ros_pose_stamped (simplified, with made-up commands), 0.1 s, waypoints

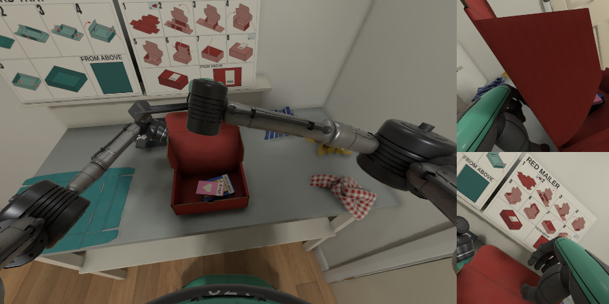R 491 69 1086, 42 6 -91, 90 12 42, 33, tips 15 22 124, 21 71 125, 4 71 125, -12 71 122, -27 74 109. L 510 113 857, -23 -35 -91, -12 93 -33, 47, tips 15 -5 124, 15 -89 126, 6 -44 74, -10 -40 66, -21 -39 60. Base. Head 0 45. Camera 109 -1 1362, 66 0 -75, 0 -100 0
right_pose: {position: {x: 0.4910, y: 0.0690, z: 1.0863}, orientation: {x: 0.643, y: 0.735, z: 0.164, w: 0.141}}
right_gripper: {position: 0.0332}
right_thumb: {thumb_x: 0.0151, thumb_y: 0.0225, thumb_z: 0.1244}
right_index: {index_x: 0.0209, index_y: 0.0706, index_z: 0.1253}
right_middle: {middle_x: 0.0040, middle_y: 0.0707, middle_z: 0.1248}
right_ring: {ring_x: -0.0124, ring_y: 0.0712, ring_z: 0.1218}
right_little: {little_x: -0.0274, little_y: 0.0737, little_z: 0.1093}
left_pose: {position: {x: 0.5100, y: 0.1131, z: 0.8566}, orientation: {x: 0.041, y: -0.976, z: 0.176, w: 0.123}}
left_gripper: {position: 0.0466}
left_thumb: {thumb_x: 0.0152, thumb_y: -0.0046, thumb_z: 0.1244}
left_index: {index_x: 0.0151, index_y: -0.0889, index_z: 0.1256}
left_middle: {middle_x: 0.0061, middle_y: -0.0436, middle_z: 0.0744}
left_ring: {ring_x: -0.0099, ring_y: -0.0402, ring_z: 0.0664}
left_little: {little_x: -0.0215, little_y: -0.0391, little_z: 0.0599}
base: {forward: 0.0000, left: 0.0000, turn_left: 0.000}
head: {pan: 0.001, tilt: 0.787}

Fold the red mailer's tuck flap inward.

right_pose: {position: {x: 0.4901, y: 0.0696, z: 1.0860}, orientation: {x: 0.642, y: 0.735, z: 0.165, w: 0.141}}
right_thumb: {thumb_x: 0.0150, thumb_y: 0.0225, thumb_z: 0.1244}
right_index: {index_x: 0.0208, index_y: 0.0713, index_z: 0.1256}
right_middle: {middle_x: 0.0040, middle_y: 0.0713, middle_z: 0.1257}
right_ring: {ring_x: -0.0125, ring_y: 0.0714, ring_z: 0.1217}
right_little: {little_x: -0.0274, little_y: 0.0735, little_z: 0.1093}
left_pose: {position: {x: 0.5002, y: 0.1050, z: 0.8563}, orientation: {x: 0.041, y: -0.975, z: 0.180, w: 0.122}}
left_gripper: {position: 0.0468}
left_thumb: {thumb_x: 0.0151, thumb_y: -0.0044, thumb_z: 0.1244}
left_index: {index_x: 0.0152, index_y: -0.0891, index_z: 0.1256}
left_middle: {middle_x: 0.0068, middle_y: -0.0437, middle_z: 0.0745}
left_ring: {ring_x: -0.0099, ring_y: -0.0394, ring_z: 0.0675}
left_little: {little_x: -0.0211, little_y: -0.0386, little_z: 0.0592}
base: {forward: 0.0003, left: -0.0005, turn_left: 0.001}
